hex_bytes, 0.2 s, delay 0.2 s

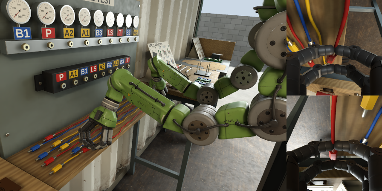R 136 422 1112, 19 87 45, -92 0 39, 0, tips 18 -6 131, 18 7 131, -18 6 131, -18 -6 131. L -144 423 552, -34 86 -37, 87 14 -47, 0, tips 18 7 131, 18 -7 131, -18 -5 131, -18 6 131. Base. Camera 452, 4 36 93, 100 -10 0

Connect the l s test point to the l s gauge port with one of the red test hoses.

81879C7D87427D76B5FFF8008008008008008008008008008008008008188757C48667FB973FFF800800800800800800800800800800800800800800800
